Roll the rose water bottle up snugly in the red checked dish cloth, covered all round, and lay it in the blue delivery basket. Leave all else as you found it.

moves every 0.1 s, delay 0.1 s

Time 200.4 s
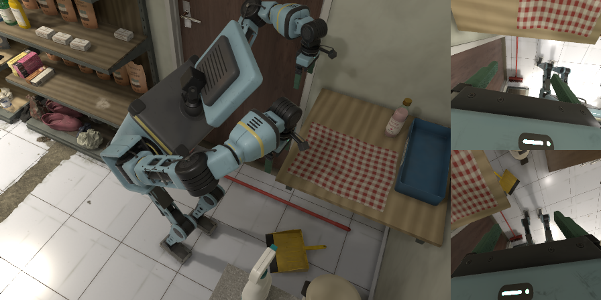C551 R547731427499600500442500419110e485692385 L583724523500600501442500419110e536683582

hold
B503501494
B510502480
B520504462
B528505447
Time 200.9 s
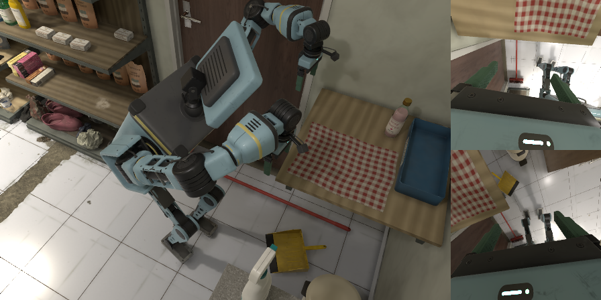C551 R547731420500600500437500422110e482692381 L588724514500600500437500422110e545684576

B532505440
B531505441
B526504449
B519503462
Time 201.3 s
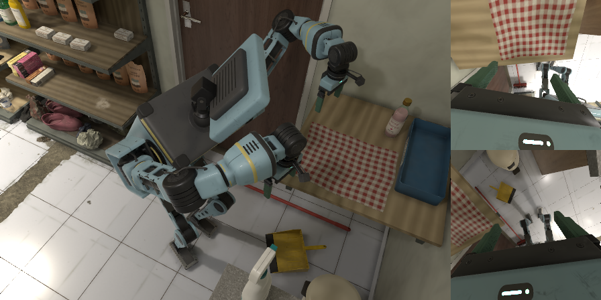C551 R546731396499600500425500434110e475692370 L603724482500600501425500434110e570683551

B509502481
hold
hold
hold
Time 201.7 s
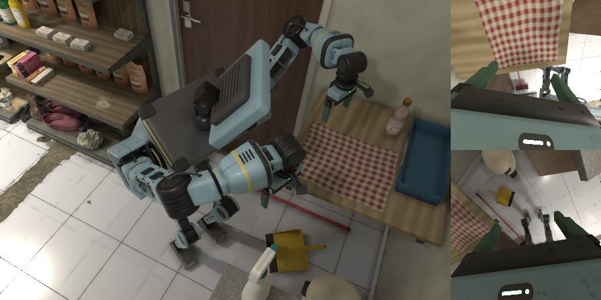C551 R545731393499600500423500437110e473692369 L604724476500600501422500437110e575683546

hold
hold
hold
hold
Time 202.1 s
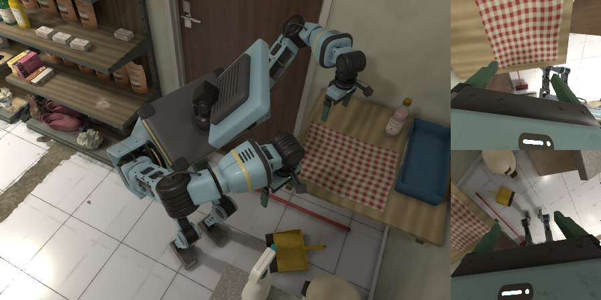C551 R545731393499600500423500437110e473692369 L604724476500600501422500437110e574683546

L511506504498495494500
L522512507496490489500
L526513509495488487500
L526512509496488486500
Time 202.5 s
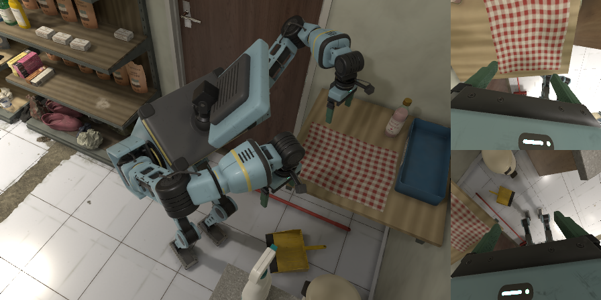C551 R545731393499600500423500437110e473692369 L612728479513599496431506428110e574687550

L526513509496488486500
L526513509496488486500
L526512510496488486500
L526512510495488486500
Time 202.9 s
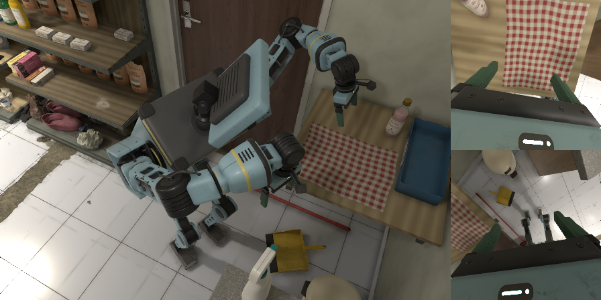C551 R545731393499600500423500437110e473692369 L623734482534594494447514416110e573691556

L526512510495489487500
L526512510496489486500
L526511510496488486500
L525511510496488486500
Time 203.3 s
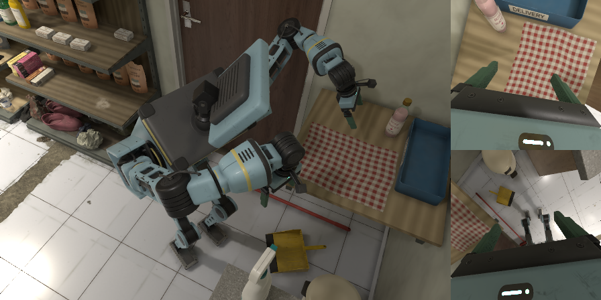C551 R545731393499600500423500437110e473692369 L635739486554584495466517407110e572694559

L525511511496488486500
L525511511496488486500
L525511511495488487500
L525511511495489487500
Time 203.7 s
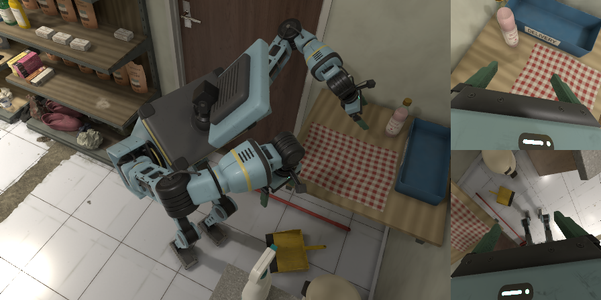C551 R545731393499600500423500437110e473692369 L647745491571570502489514402110e573695559

L524511511496489486500
L524511511496488486500
L524511511496488486500
L524511512496488486500
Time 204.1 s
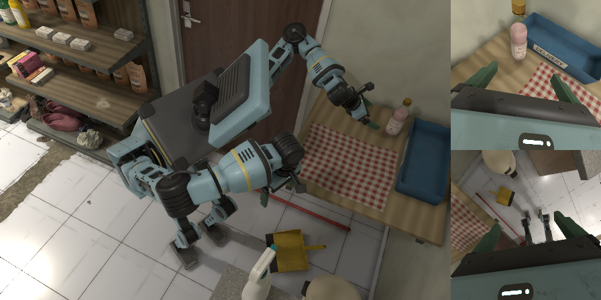C551 R545731393499600500423500437110e473692369 L656749495582556510506508401110e578700558

L524510512496488486500
L522510511496489487500
L513507507497493492500
hold
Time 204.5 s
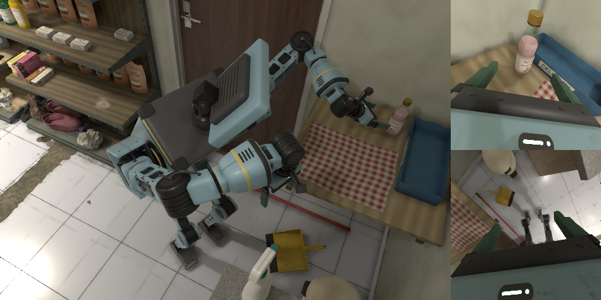C551 R545731393499600500423500437110e473692369 L665753500588543520522499402110e584708556

hold
hold
L517506503501500500497
L533512507501500500492
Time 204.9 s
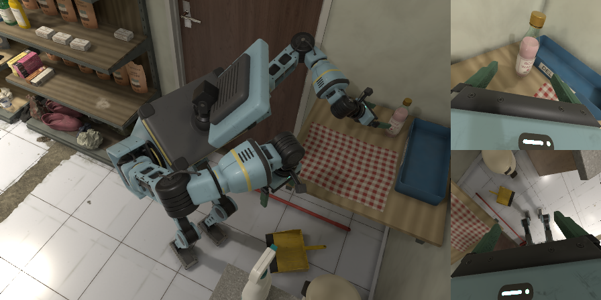C551 R544731393499600500423500437110e473692369 L667753500588542520522500402107e585709556

L537516508
L534514508499501500491
L531513507
L527512506500500499489
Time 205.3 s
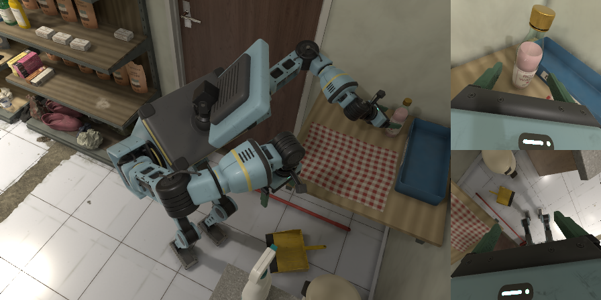C551 R545731393499600500423500437110e473692369 L683760504588543520522500402093e590718554

L522511505
L516508504500500500500
L508503501
hold
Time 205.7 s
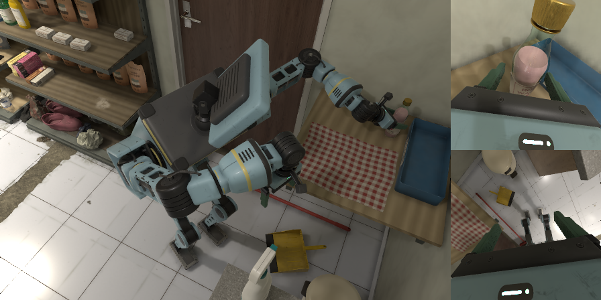C551 R545731393499600500423500437110e473692369 L690763505588542520522500402082e593725553

hold
L500500500500500500460
L500500501500500500460
L500500500500500500460
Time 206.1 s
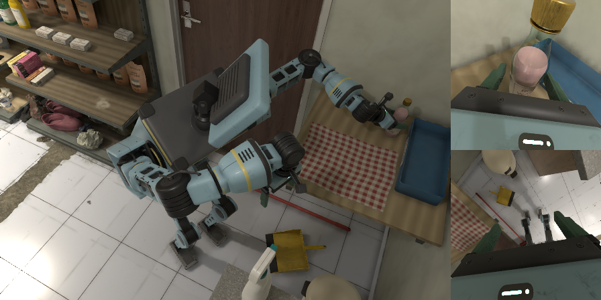C551 R545731393499600500423500437110e473692369 L690763505588542520522500402063e593725553

L500500500500500500460
L500500500500500500490
L500500500500500500490
L500500500500500500490
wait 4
L492482498
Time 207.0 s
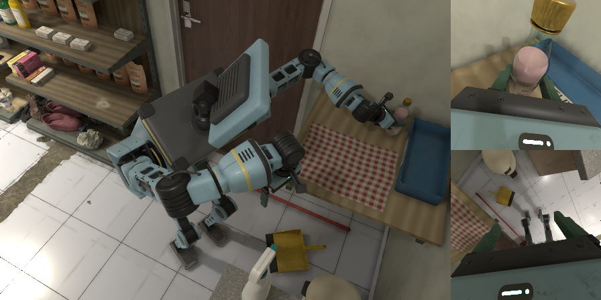C551 R545731393499600500423500437110e473692369 L689763505588543520522500402054e593725552

L484466495499500501500e492472502
L478464490496497504500
L475477486493495509500
L477493483490494512500
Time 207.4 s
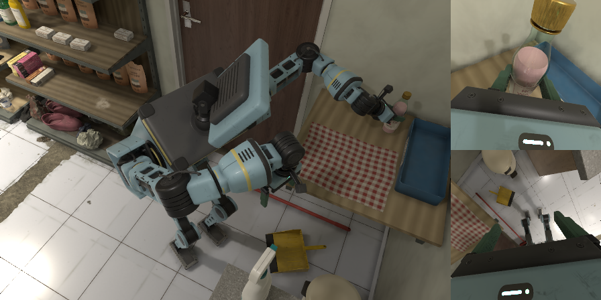C551 R544731393499600500423500437110e473692369 L681752501584550521526497403054e591718553

L480503482489493513500e510516492
L480509483489493514500e510511490
L480509483489493514500e506495490
L480508482489493514500
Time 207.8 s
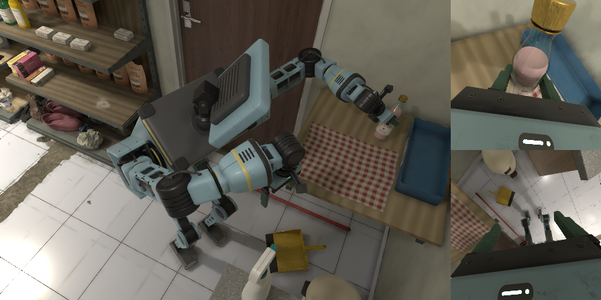C551 R545731393499600500423499437110e473692369 L671756493567572519539487409054e594721549

L480508481489493514500
L480508481489493514500
L480508482489493514500
L480507482489493513500
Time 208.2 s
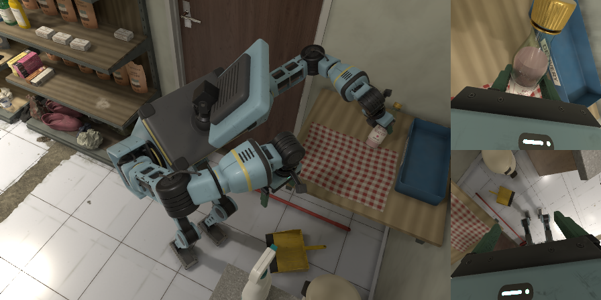C551 R545731393499600500423500437110e473692369 L664759487550586513551484415054e595714545

L480507482489493513500
L480507482489493514500
L479508482489494514500
L480507481489493514500
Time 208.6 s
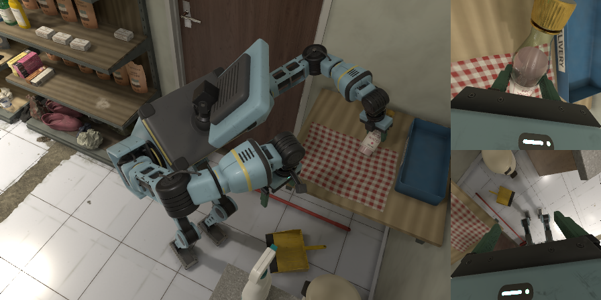C551 R545731393499600500423500437110e473692369 L654764478527596501564483426054e596713542

L480507482490493514500
L480506481489493514500
L480506481489493514500
L480506481489493514500
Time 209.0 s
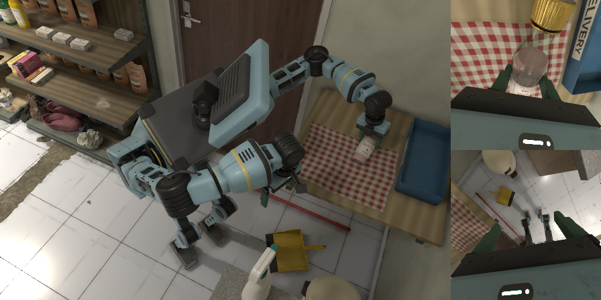C551 R545731393499600500423500437110e473692369 L646767471509599490574487435054e597713540

L480506482489493514500
L480505482489493514500
L481506481489493514500
L481509481489493514500
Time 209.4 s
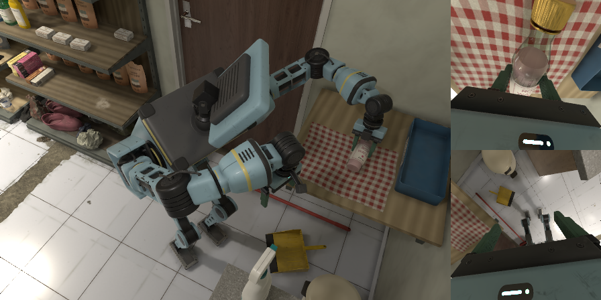C551 R545731393499600500423500437110e473692369 L636770462488595472584495446054e598716540

L482512482490494513500
L488518489493496508500
L495522496497498504500
L498515499
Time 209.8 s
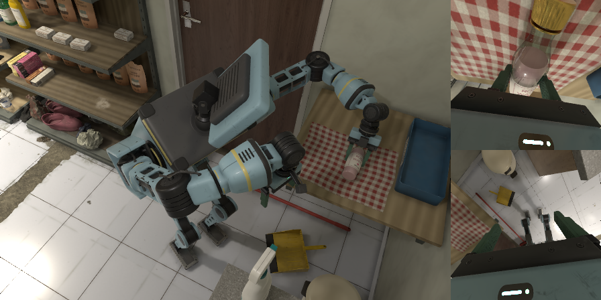C551 R545731393499600500423500437110e473692369 L632778458479591464587500451054e599720541

L500504500499500500500
L500499500
hold
hold
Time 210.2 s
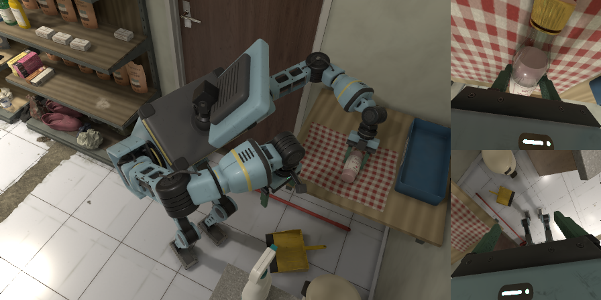C551 R545731393499600500423500437110e473692369 L632779457479591463587500451054e599721541

L500501500
L500503500
L500504500
L500504500
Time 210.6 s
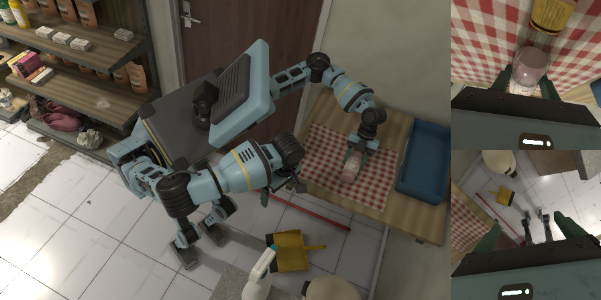C551 R545731393499600500423500437110e473692369 L632781457479591463587500451054e599721540

L500504500
L500499500
L500499501
hold
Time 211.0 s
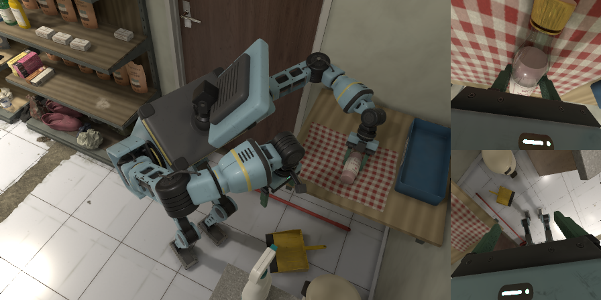C551 R545731393499600500423500437110e473692369 L632781457479591463587500451054e599721540

hold
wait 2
L500499500500500500525
L499500500
hold
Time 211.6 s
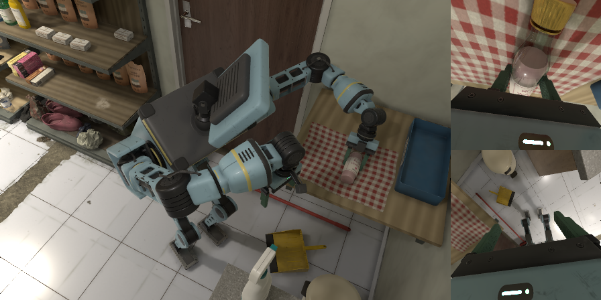C551 R545731393499600500423500437110e473692369 L632781457479591463587500451067e599721541

hold
hold
L500487500
L500466500500500500496
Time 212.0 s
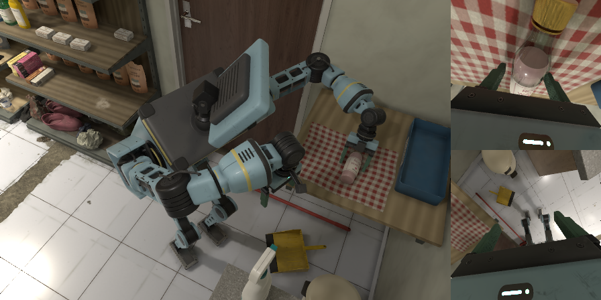C551 R545731393499600500423500437110e473692369 L631781458479591463587500451079e599721541

L493458503502500499500
L482464509506500497489
L471481515510500495500
L462496519512500494492
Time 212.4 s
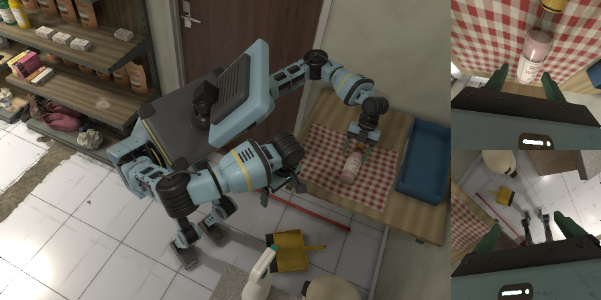C551 R545731393499600500423500437110e473692369 L626765460483593468587499451067e597720545

L457505521514500493500
L455507523515500493491
L456509522514500493500
L457513522514500494489
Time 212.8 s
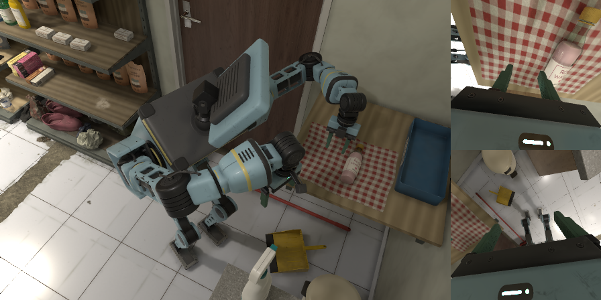C551 R545731393499600500423500437110e473692369 L608766469494599487587499451051e595730550

L463523520511500496500
L471534515506500498500e497540505
L482530509
L492514505
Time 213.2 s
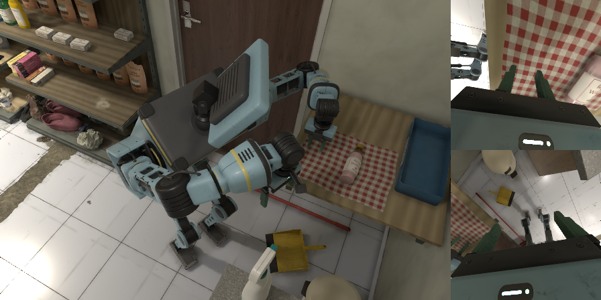C551 R545731393499600500423500437110e473692369 L594777477500600499587500451040e594744552

L498503501
hold
hold
L500502500
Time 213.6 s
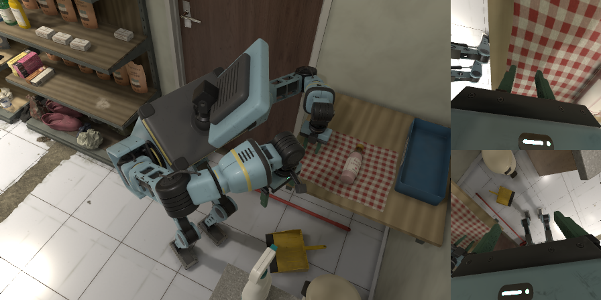C551 R545731393499600500423500437110e473692369 L593779477500600500587500451040e594745552

L500504501
L499506501
L499506500501501500500
L500506500
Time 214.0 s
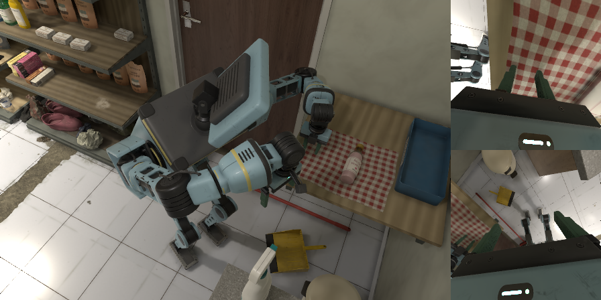C551 R545731393499600500423500437110e473692369 L593781478500600500587500451040e593746552

L500505500
L499505500
L499505500
L500506500
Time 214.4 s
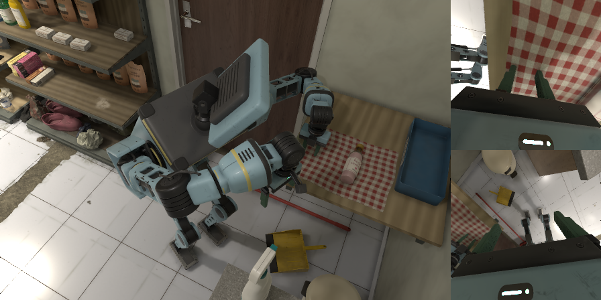C551 R545731393499600500423500437110e473692369 L592783478500600501587500450040e593747552

L500506500
L500506500
L500500500
hold
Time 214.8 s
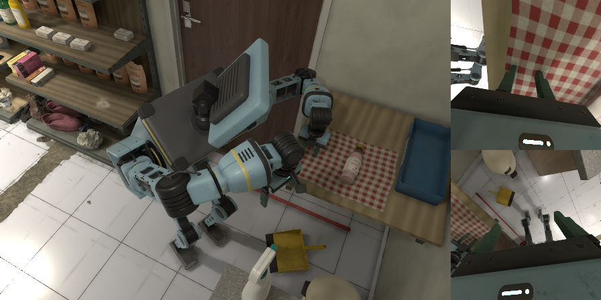C551 R544731393499600500423500437110e473692369 L592784478500600501587500450040e593748552

hold
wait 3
L500502500
L500503500500500500492
L501503500
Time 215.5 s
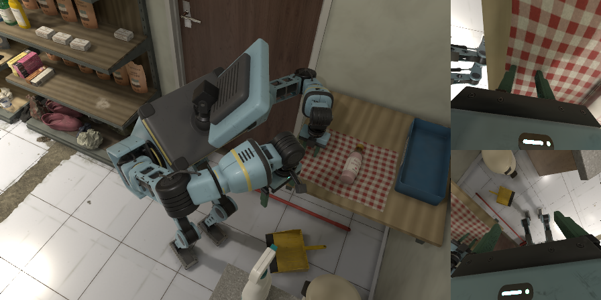C551 R545731393499600500423500437110e473692369 L593784478500600500587500450037e593748552

L503503499500500500490
L504503498500500500491
L505503497500500500490
L505503497
